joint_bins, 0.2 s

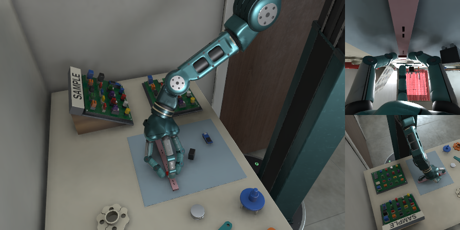R joints -25 6 53 35 -27 -159, 345 266 784, -24 65 -72, -94 3 35, 31, tips 0 -23 152, 21 12 153, -21 12 153. Torso joints 839. Base. Camera 309 686 1370, 5 -74 -67, -100 -6 0

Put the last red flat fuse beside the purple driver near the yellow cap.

128 128 128 128 129 128 36 128 132 128 125 126 128 131 126 128 128 128 128 128
